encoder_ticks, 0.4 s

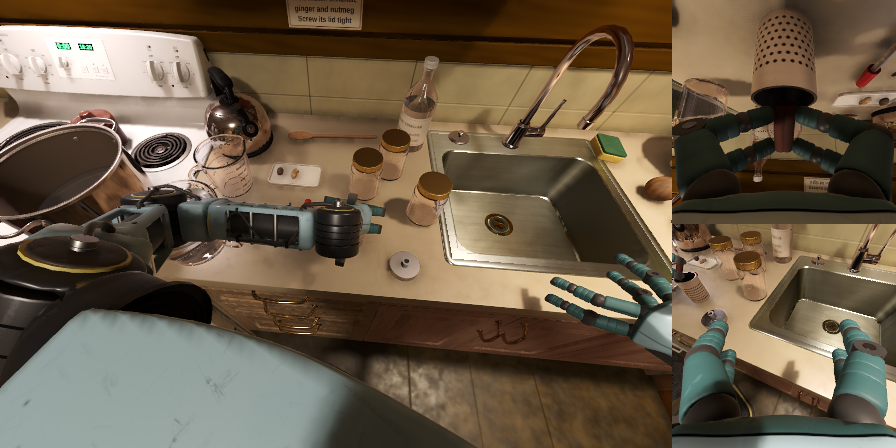R joints -35 57 27 126 99 -43 47, 450 -270 163, 63 62 -47, 71 -71 0, 112, tips 19 -66 131, 19 66 131, -19 66 131, -19 -66 131. L joints 37 45 -67 133 6 -96 -8, 452 153 92, 69 14 -71, -20 98 0, 15, tips 19 16 107, 19 -15 107, -19 -16 107, -19 16 107. Torso joints 805. Base. Head 27 56. Camera 115 31 577, 49 25 -83, 45 -89 0
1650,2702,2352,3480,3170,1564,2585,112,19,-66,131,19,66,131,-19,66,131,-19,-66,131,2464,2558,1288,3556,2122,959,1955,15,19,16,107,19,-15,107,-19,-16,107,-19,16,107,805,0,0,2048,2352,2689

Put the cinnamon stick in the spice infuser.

1649,2701,2352,3480,3170,1564,2585,112,19,-66,131,19,66,131,-19,66,131,-19,-66,131,2459,2558,1284,3529,2115,988,1955,19,19,19,108,19,-18,107,-19,-18,107,-19,19,107,805,0,0,2048,2352,2689
